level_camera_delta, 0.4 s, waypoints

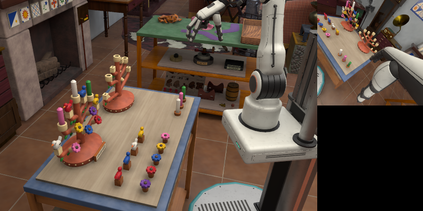R 261 544 1582, 0 100 0, -99 0 -15, 136, tips 21 -16 175, 33 148 177, 9 149 178, -14 57 94, -30 55 85. Base. Camera 879, 1 52 85, 100 -3 0

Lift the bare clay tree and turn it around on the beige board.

R481491499500500500489t500510502i501489501m500489500r500500500l501500500 B500499500
